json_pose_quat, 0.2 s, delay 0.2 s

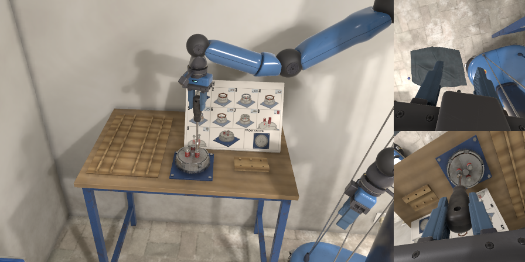R 702 -189 298, 0 -1 -100, 92 -39 0, 31. L 286 215 144, 34 0 -94, -45 -88 -17, 50. Base. Camera 748 906 920, -3 -83 -56, -100 4 1
{"right": {"position": [0.702, -0.189, 0.298], "rotation": [0.001, 0.834, 0.552, -0.003], "gripper": 0.031}, "left": {"position": [0.286, 0.215, 0.144], "rotation": [0.043, -0.954, 0.246, -0.168], "gripper": 0.050}, "base": [0.000, 0.000, 0.000]}

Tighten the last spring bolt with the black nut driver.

{"right": {"position": [0.713, -0.219, 0.299], "rotation": [0.002, 0.638, 0.770, -0.003], "gripper": 0.022}}
